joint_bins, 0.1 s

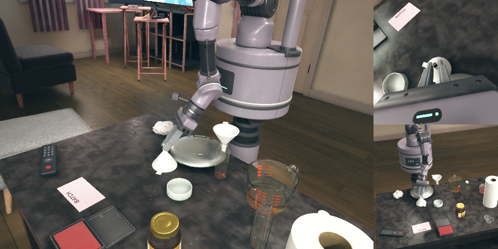R joints -27 77 117 44 -53 -154, 441 104 84, 55 -12 -83, -22 -98 0, 14. Torso joints 122. Camera 766 898 603, -41 -80 -45, -90 43 5

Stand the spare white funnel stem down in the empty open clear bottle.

129 128 126 127 129 129 24 128
